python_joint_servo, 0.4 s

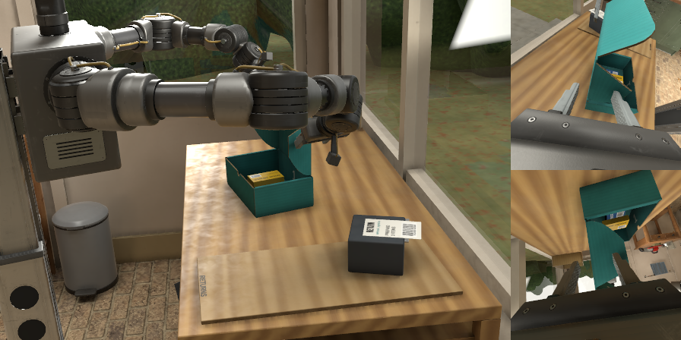R joints 94 42 -105 90 -29 35 64, 589 -132 183, 0 82 -58, -100 -1 -1, 60. L joints 86 43 -91 88 -42 34 58, 589 144 183, 0 -82 -57, -100 0 0, 60. Torso joints 788. Base. Camera 5 -1458 697, 29 88 -37, 94 -33 -6
right.servo_j([1.634, 0.725, -1.836, 1.564, -0.513, 0.612, 1.125])
right.gripper.move(0.060)
left.servo_j([1.509, 0.750, -1.593, 1.535, -0.738, 0.589, 1.014])
left.gripper.move(0.060)
torso.move(0.788)
base.move(0.000, 0.000, 0.000)

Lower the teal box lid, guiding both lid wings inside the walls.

right.servo_j([1.612, 0.703, -1.806, 1.636, -0.490, 0.504, 1.143])
right.gripper.move(0.036)
left.servo_j([1.485, 0.728, -1.563, 1.618, -0.710, 0.477, 1.051])
left.gripper.move(0.036)
